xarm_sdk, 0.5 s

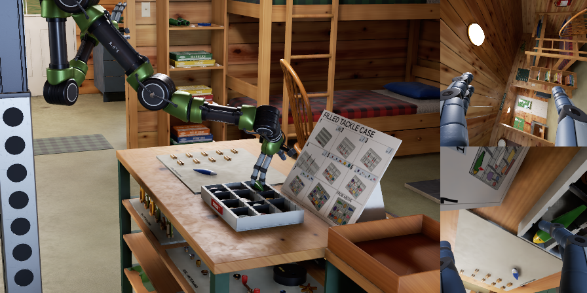R 645 -397 64, 1 28 -96, -80 -57 -17, 126, tips 0 -104 126, 12 49 146, -12 76 146. L 410 586 478, 64 71 29, 19 22 -96, 126, tips 0 75 145, 12 -74 147, -12 -74 147. Base. Camera -249 -2288 718, 35 90 -26, 93 -36 1
right.set_servo_cartesian([645.0, -396.5, 63.9, -170.0, 12.6, -52.5])
right.set_gripper_position(850)
right.move_thumb(0.0, -103.8, 126.4)
right.move_index(11.5, 49.0, 146.4)
right.move_middle(-11.5, 76.0, 145.6)
left.set_servo_cartesian([409.7, 586.0, 478.3, -73.0, 0.1, -42.1])
left.set_gripper_position(850)
left.move_thumb(0.0, 75.2, 145.4)
left.move_index(11.5, -74.0, 146.6)
left.move_middle(-11.5, -74.0, 146.6)
base.move(0.0, 0.0, 0.0)

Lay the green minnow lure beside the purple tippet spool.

right.set_servo_cartesian([645.6, -396.9, 40.5, -169.9, 12.6, -52.4])
right.move_thumb(0.0, -104.2, 126.6)
right.move_index(11.5, 54.3, 146.2)
right.move_middle(-11.5, 71.0, 147.8)
left.set_servo_cartesian([409.8, 586.1, 478.3, -73.0, 0.2, -42.1])
left.move_index(11.5, -74.1, 146.5)
left.move_middle(-11.5, -74.1, 146.5)
base.move(0.0, 0.1, 0.0)
